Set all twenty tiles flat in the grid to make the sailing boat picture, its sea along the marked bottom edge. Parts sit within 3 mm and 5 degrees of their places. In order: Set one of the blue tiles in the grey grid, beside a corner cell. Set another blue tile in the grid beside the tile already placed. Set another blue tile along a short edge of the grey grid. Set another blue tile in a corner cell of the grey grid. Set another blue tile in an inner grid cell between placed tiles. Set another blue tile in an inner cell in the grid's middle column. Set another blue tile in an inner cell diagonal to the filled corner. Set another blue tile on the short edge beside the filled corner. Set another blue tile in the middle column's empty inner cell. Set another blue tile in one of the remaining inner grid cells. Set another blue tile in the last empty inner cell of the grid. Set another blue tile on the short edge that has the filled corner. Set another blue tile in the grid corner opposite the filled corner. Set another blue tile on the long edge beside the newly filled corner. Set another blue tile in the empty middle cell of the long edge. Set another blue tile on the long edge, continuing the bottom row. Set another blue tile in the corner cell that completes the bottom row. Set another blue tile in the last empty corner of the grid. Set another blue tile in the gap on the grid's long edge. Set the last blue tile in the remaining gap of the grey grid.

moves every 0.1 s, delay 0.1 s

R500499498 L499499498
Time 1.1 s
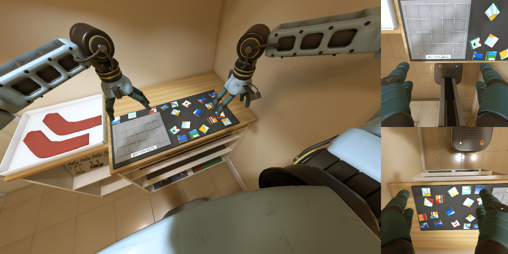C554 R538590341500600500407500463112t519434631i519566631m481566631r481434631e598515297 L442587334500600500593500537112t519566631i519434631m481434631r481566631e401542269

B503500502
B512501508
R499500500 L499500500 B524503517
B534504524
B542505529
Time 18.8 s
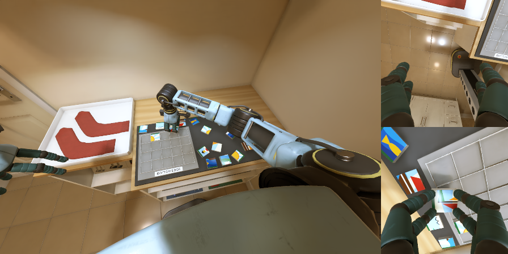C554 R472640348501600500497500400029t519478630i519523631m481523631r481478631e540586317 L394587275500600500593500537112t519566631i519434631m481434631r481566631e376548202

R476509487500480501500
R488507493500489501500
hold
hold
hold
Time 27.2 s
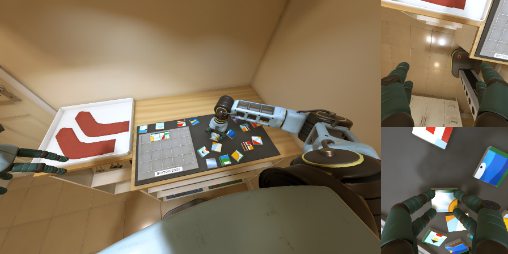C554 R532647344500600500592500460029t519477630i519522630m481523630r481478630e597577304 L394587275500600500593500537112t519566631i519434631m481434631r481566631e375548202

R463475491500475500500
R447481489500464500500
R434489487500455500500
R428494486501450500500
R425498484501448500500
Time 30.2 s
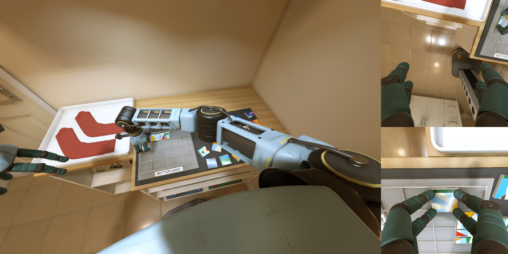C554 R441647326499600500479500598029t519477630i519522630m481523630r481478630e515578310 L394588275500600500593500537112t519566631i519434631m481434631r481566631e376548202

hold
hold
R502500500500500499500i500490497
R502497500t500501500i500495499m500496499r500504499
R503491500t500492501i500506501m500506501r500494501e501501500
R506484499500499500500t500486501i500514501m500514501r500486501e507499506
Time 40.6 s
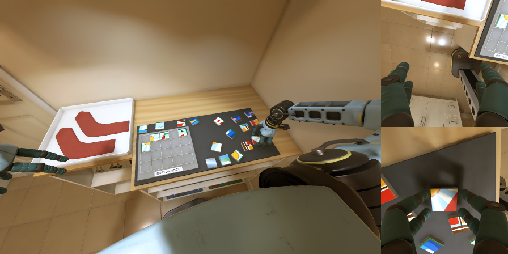C554 R590650338500600499495499400043t519471631i519530632m481530631r481470631e615545286 L394587275500600500593500537112t519566631i519434631m481434631r481566631e375548202

R500501499t500505500i500494500m500494500r500505500
Rt500502499i500498499m500498499r500502499
Rt500505498i500493498m500493498r500507498
Rt500506499i500491498m500491498r500509498
Rt500505499
Rt500505499i500491498m500492498r500508498
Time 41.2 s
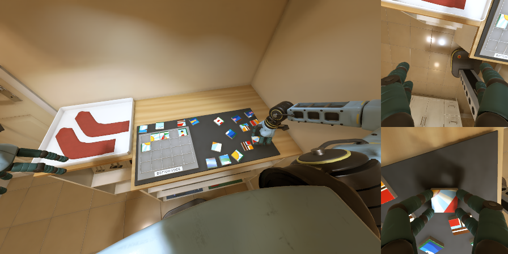C554 R591650339500600500495500400031t519476630i519524630m481523630r481477630e616545286 L394587275500600500593500537112t519566631i519434631m481434631r481566631e375548202

Rt500506499i500491498m500492498r500509498
R500500499t500507499i500490498m500490498r500510498
R500494499i500489497m500489497r500511497
R498487499t500507498
R490478499501496500500
R478473497501492500500
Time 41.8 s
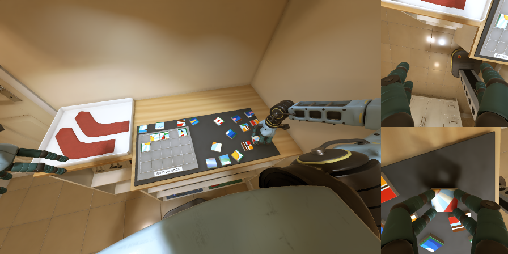C554 R589647338500600500496500400029t519478630i519523630m481523630r481477630e615543285 L394587275500600500593500537112t519566631i519434631m481434631r481566631e375548202

R459475496500485500500
R443481495500478500500
R431489495500473500500
R425495494500471501500
R422499494500470501500
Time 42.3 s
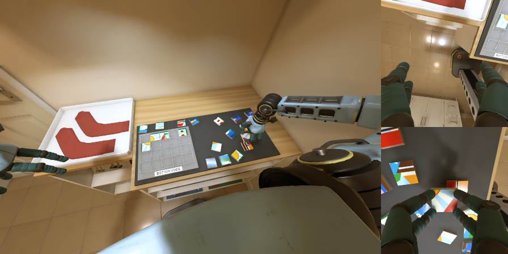C554 R566639337500600500527500404029t519478630i519523630m481523630r481477630e614549289 L394587275500600500593500537112t519566631i519434631m481434631r481566631e375548202

R421499493500470501500e477555531
R421499493500470500500
R421499494500470500500
R421499494500470501500
R421499494500470501500
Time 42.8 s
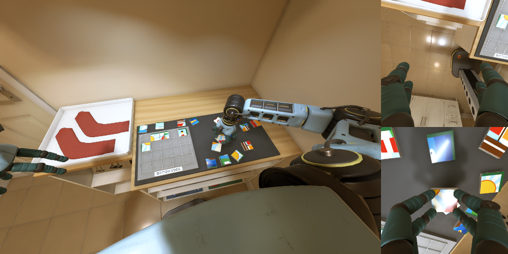C554 R529639334500600499569499428029t519478630i519523630m481523630r481478630e601573303 L394587275500600500593500537112t519566631i519434631m481434631r481566631e375548202

R421499493501470501500
R421499492501470501500
R421499492501470501500
R421499493500470501500
R421499493500470500500
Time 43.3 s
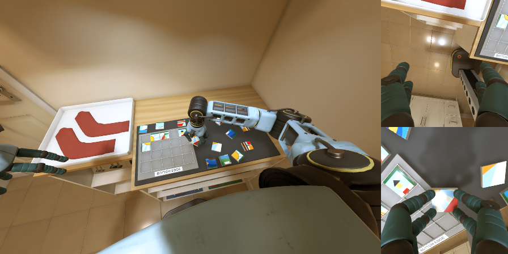C554 R499639332500600499592500461029t519478630i519523630m481523630r481478630e573586314 L394587275500600500593500537112t519566631i519434631m481434631r481566631e376548202

R421499493500470501500
R422500493501470501500
R424501493501470501500
R431503494501473501500
R441505495501477502500
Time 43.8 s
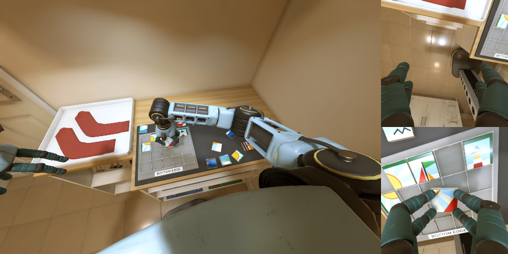C554 R466640329502600499600498504029t519478630i519523630m481523630r481478630e541585318 L394587275500600500593500537112t519566631i519434631m481434631r481566631e376548202

R456508496500483502500
R472510498500489502500
R486508499500494502500
hold
hold
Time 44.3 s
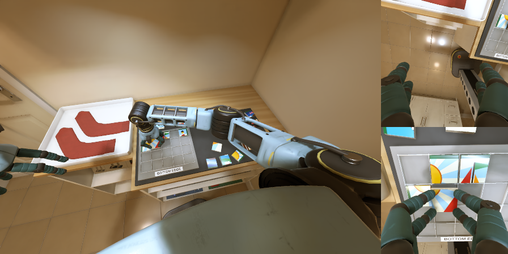C554 R453643328500600500598500521029t519478630i519523630m481523630r481478630e529583315 L394587275500600500593500537112t519566631i519434631m481434631r481566631e376548202

R501500500
hold
hold
R502503500501500500500
R503506500
R503508500
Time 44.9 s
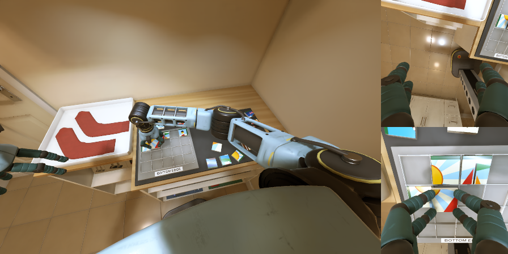C554 R453644328500600500598500521029t519478630i519523630m481523630r481478630e529584315 L394587275500600500593500537112t519566631i519434631m481434631r481566631e376548202

R502507500500501500500
R502506500
R501505500
hold
hold
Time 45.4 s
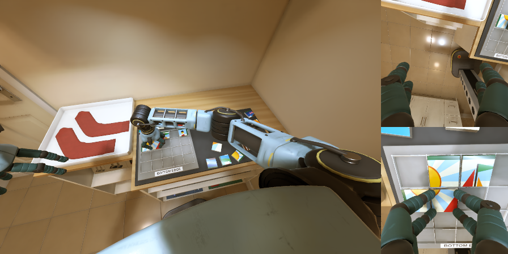C554 R453647328500600500598500520029t519478630i519523630m481523630r481478630e529584314 L394587275500600500593500537112t519566631i519434631m481434631r481566631e376548202

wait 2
R501499500t500505499i500491498m500491498r500509498
R502497500t500497500i500500499m500501500r500499500
R502491500t500489501i500511501m500511501r500489501
R505485500t500486501i500515501m500515501r500486501
R517482503500499500500r500487501
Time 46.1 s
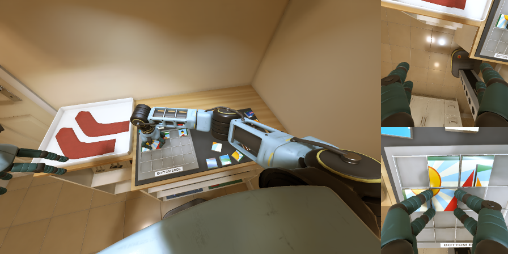C554 R454645329500600500598500520045t519469631i519530631m481530631r481470631e529584315 L394587275500600500593500537112t519566631i519434631m481434631r481566631e376548202

R531482507m500507500
R548487512
R561492516500499499500
R570496518500498499500
R574498519e567499502
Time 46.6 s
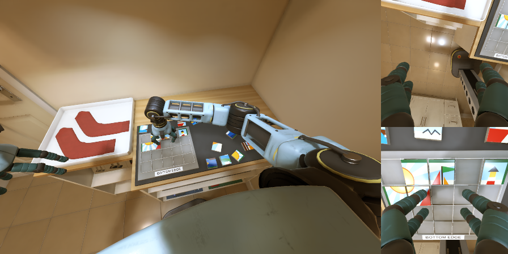C554 R473640334500600501598500522057t519464631i519537631m481537631r481463631e549583320 L394587275500600500593500537112t519566631i519434631m481434631r481566631e376548202

R576499519499498500500
R577500519499498499500
R578500519
R578500520500498499500
R577500519
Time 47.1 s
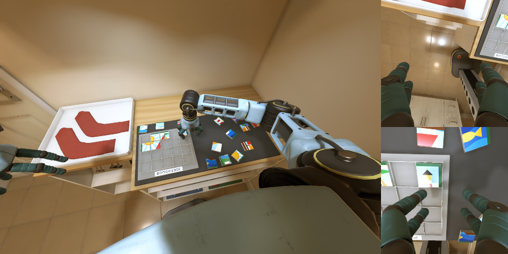C554 R505639343500600501597500525057t519464631i519537631m481537631r481463631e577579317 L394587275500600500593500537112t519566631i519434631m481434631r481566631e376548202

R577500519500498499500
R576499519500498499500
R576500519500498499500
R576499520500498500500
R576499520500498500500
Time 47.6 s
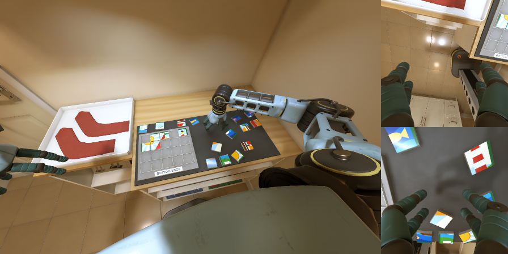C554 R537639351500600501596500527058t519463631i519537631m481537631r481463631e598569307 L394587275500600500593500537112t519566631i519434631m481434631r481566631e375548202

R576499519
R576500519500498499500
R576499519500498499500
R575500519500498499500
R575500519
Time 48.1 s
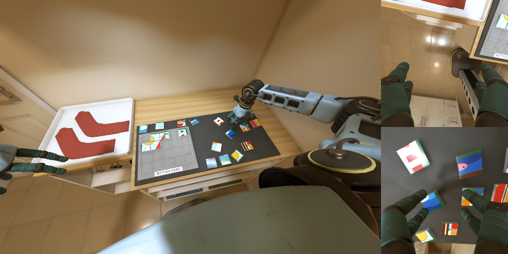C554 R569639360500600500595500530058t519463631i519537631m481537631r481463631e608561298 L394587275500600500593500537112t519566631i519434631m481434631r481566631e375548202

R572502519501498499500
R565507516
R554512513
R538516509500499499500
R523517505
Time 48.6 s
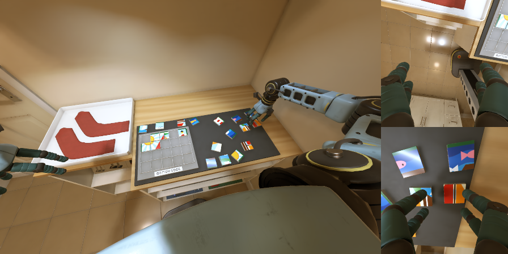C554 R595643367500600500595500532058t519463631i519537631m481537631r481463631e609560297 L394587275500600500593500537112t519566631i519434631m481434631r481566631e375548202

R511513502
hold
hold
hold
hold
hold
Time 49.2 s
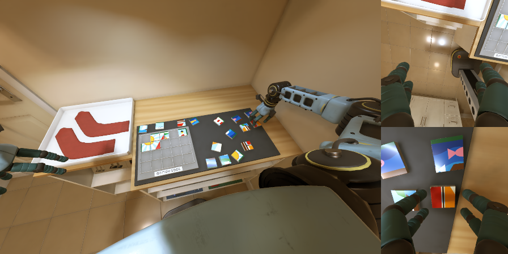C554 R598647368501600500595499532058t519463631i519537631m481537631r481463631e608562298 L394587275500600500593500537112t519566631i519434631m481434631r481566631e375548202

hold
R499499499
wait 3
R499503499500499501500t500505500i500495500m500495500r500505500
R498507499
R498509499t500505500m500495500
R499509499t500505500i500495500m500495500r500505500
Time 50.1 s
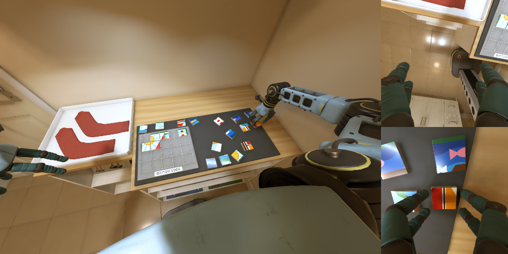C554 R597648368500600500594500533049t519468631i519533631m481533631r481467631e608563298 L394587275500600500593500537112t519566631i519434631m481434631r481566631e375548202

R500506499t500505500i500495500m500495500r500505500
R500503499t500505500i500494500m500495500r500506500
Rt500506500i500494500m500495500r500506500
Rt500501500i500494500m500498500r500506500
Rt500502499i500497499m500497499r500503499
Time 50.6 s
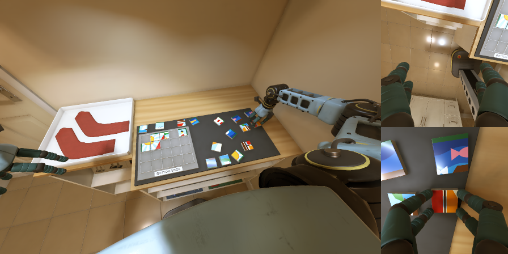C554 R597650368500600500594500533037t519474632i519527632m481528631r481474632e607563299 L394587275500600500593500537112t519566631i519434631m481434631r481566631e375548202

R500501499t500506498i500491498m500491498r500509498
Rt500509498i500488497m500488497r500511497
Rt500508498i500488497m500488497r500512497
Rt500507498i500488497m500489497r500511497
R500500499m500488497
R500494499
R499486498
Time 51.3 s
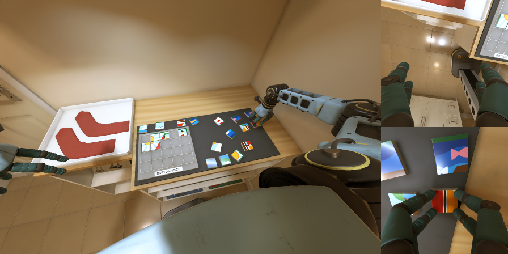C554 R597650368500600500594500533029t519478630i519523631m481523630r481478630e607563299 L394587275500600500593500537112t519566631i519434631m481434631r481566631e375548202

R491477496
R479473493
R461475489501501500500
R445481484
R434489481500502500500
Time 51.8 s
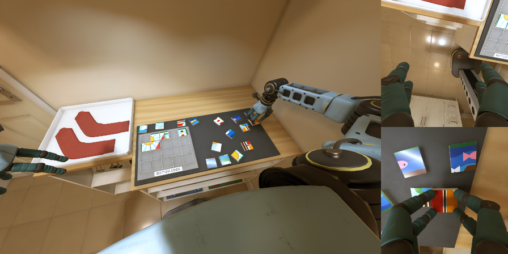C554 R586640365500600501595499533029t519478630i519523631m481523631r481478631e609559297 L394587275500600500593500537112t519566631i519434631m481434631r481566631e375548202

R428495479499502501500
R425498479499502501500
R424499478500502501500e484514518
R424499478500502501500e480518520
R424499478500502500500e476520522
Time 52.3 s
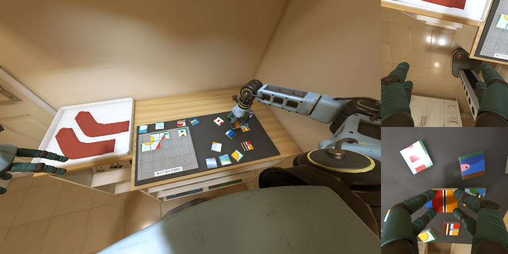C554 R554639356500600501595500530029t519478630i519523631m481523631r481478631e605564302 L394587275500600500593500537112t519566631i519434631m481434631r481566631e375548202

R425499478500502500500
R425499478500503500500
R425500478
R425500478500502501500
R425499478500502501500
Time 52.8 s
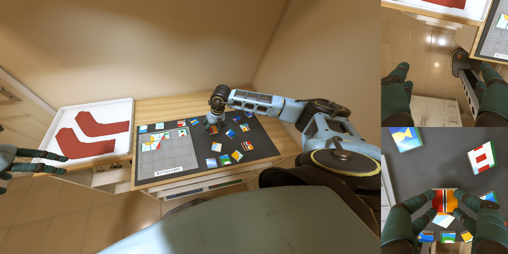C554 R522639347501600500596499526029t519478630i519523631m481523631r481478631e590574312 L394587275500600500593500537112t519566631i519434631m481434631r481566631e375548202

R425499478500502501500
R425499477500502501500
R425499478500502501500
R425499478500502501500
R427500478500502501500
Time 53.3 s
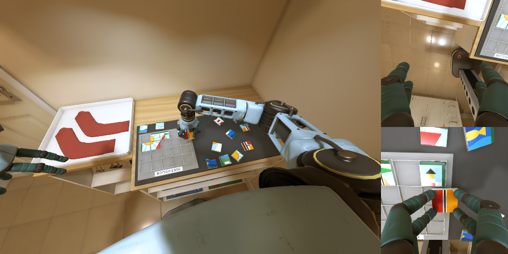C554 R490639338500600500597500523029t519478630i519523631m481523631r481478631e564582319 L394587275500600500593500537112t519566631i519434631m481434631r481566631e376548202

R434502480501502501500
R444505483
R459508488501501501500
R473510492
R487508495
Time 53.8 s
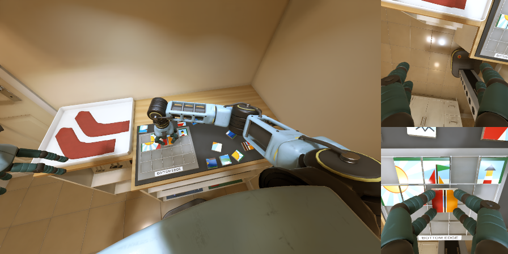C554 R467642331500600500598500521029t519478630i519523631m481523631r481478631e543585318 L394587275500600500593500537112t519566631i519434631m481434631r481566631e376548202

R496504498
hold
hold
hold
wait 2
R503500500
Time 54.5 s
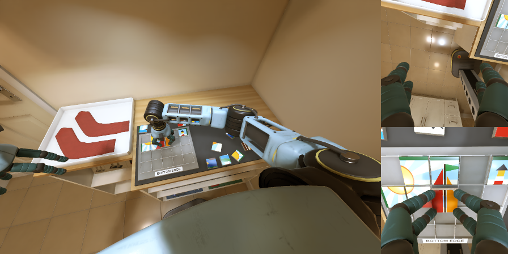C554 R466643331500600501598500521029t519478630i519523631m481523631r481478631e542585318 L394587275500600500593500537112t519566631i519434631m481434631r481566631e376548202

hold
hold
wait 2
R501502499500501500500
R500505499499501499500
R500507499
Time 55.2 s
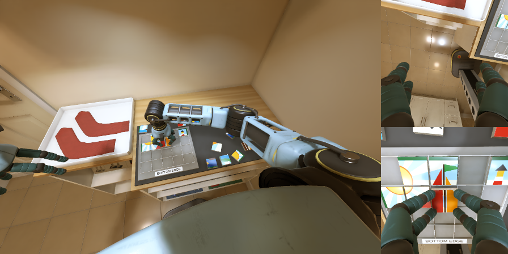C554 R466644331500600501598500521029t519478630i519523631m481523631r481478631e542585318 L394587275500600500593500537112t519566631i519434631m481434631r481566631e376548202

R500507500500501500500
R501506500
R502505499
R502503499500500500500
hold
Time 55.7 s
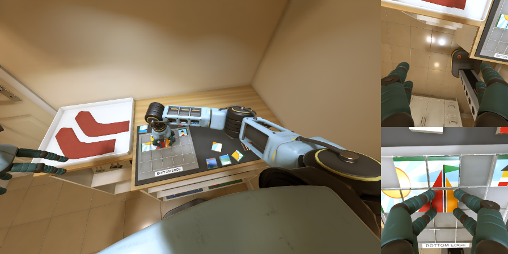C554 R466647331500600500598500520029t519478630i519523631m481523631r481478631e541586317 L394587275500600500593500537112t519566631i519434631m481434631r481566631e376548202

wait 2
R501499499t500505499i500490497m500491497r500509497
R501497499t500497500i500500499m500500499r500500499
R502491499t500488501i500510501m500510501r500489501
R505485499500501500500t500486501i500514501m500514501r500485501
R517482499500503500500i500513501m500513501
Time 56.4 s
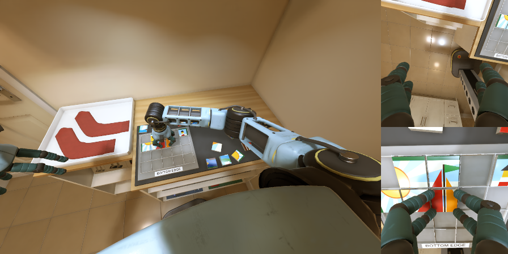C554 R466645331500600500598500520039t519471631i519527631m481527631r481474631e542585318 L394587275500600500593500537112t519566631i519434631m481434631r481566631e376548202

R531483499500506500500t500495500i500508500
R548487498500509500500
R561491497500512500500t500499500
R570495496499514500500
R575498495499515500500
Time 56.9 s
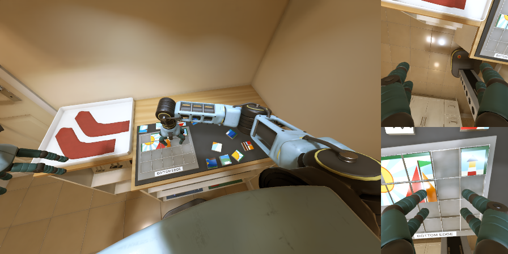C554 R483639330500600501600500509057t519463631i519537631m481537631r481463631e562584319 L394587275500600500593500537112t519566631i519434631m481434631r481566631e376548202

R578499495499515499500
R578500495500515499500
R578501495499515499500
R575504495499515499500
R567509496499513499500
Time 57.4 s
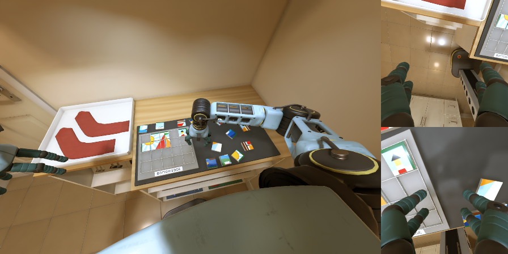C554 R514639329499600500599501487058t519463631i519537631m481537631r481463631e592577309 L394587275500600500593500537112t519566631i519434631m481434631r481566631e376548202

R556513497500511499500
R540516497500507499500
R525517498500505499500
R512512499
R505506499
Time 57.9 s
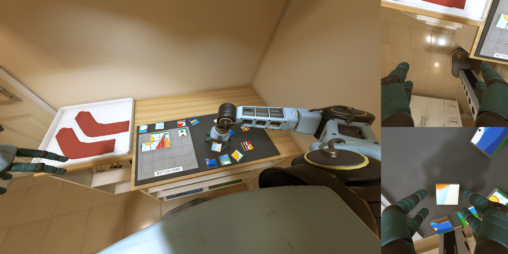C554 R534646328500600500596500473058t519463631i519537631m481537631r481463631e603571302 L394587275500600500593500537112t519566631i519434631m481434631r481566631e375548202

R502502499500500500500
R501500499
hold
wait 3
R499500499
hold
